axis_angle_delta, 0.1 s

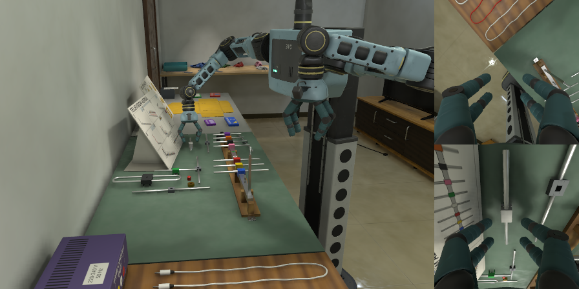R 355 -421 50, 5 25 -97, -96 27 2, 45, tips 19 -31 131, 19 31 131, -19 31 131, -19 -31 132. L 295 408 314, -2 1 -100, 56 -83 -2, 50, tips 19 33 131, 19 -33 131, -19 -33 131, -19 33 131. Base. Camera 817 1126 579, -34 -88 -33, -93 36 -1

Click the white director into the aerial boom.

right position: -0.1 -0.1 -1.4; rotation: -0.75 -0.66 0.00 1.0; gripper: 2.3; thumb: 0.0 1.2 0.0; index: 0.0 -1.2 0.0; middle: 0.0 -1.3 0.0; ring: 0.0 1.3 0.0
left position: 0.0 0.0 0.0; gripper: 5.0; thumb: 0.0 0.1 0.0; index: 0.0 0.0 0.0; middle: 0.0 0.0 0.0; ring: 0.0 0.0 0.0
base: 0.0 0.0 0.0
